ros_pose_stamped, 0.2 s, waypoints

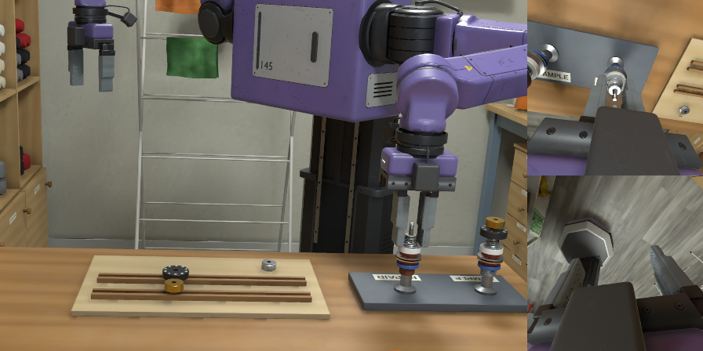R 362 -340 219, 0 0 -100, 0 -100 0, 94. L 364 442 96, 0 0 -100, 73 -68 0, 25. Base. Camera 1221 926 420, -72 -65 -25, -68 73 5
right_pose: {position: {x: 0.3620, y: -0.3401, z: 0.2186}, orientation: {x: 1.000, y: 0.000, z: 0.000, w: 0.000}}
right_gripper: {position: 0.0940}
left_pose: {position: {x: 0.3644, y: 0.4423, z: 0.0961}, orientation: {x: -0.916, y: -0.400, z: 0.000, w: 0.001}}
left_gripper: {position: 0.0248}
base: {forward: 0.0000, left: 0.0000, turn_left: 0.000}

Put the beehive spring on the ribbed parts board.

right_pose: {position: {x: 0.3619, y: -0.3403, z: 0.2186}, orientation: {x: 1.000, y: 0.000, z: 0.001, w: 0.000}}
left_pose: {position: {x: 0.3643, y: 0.4424, z: 0.0961}, orientation: {x: -0.916, y: -0.401, z: 0.000, w: 0.001}}
left_gripper: {position: 0.0004}
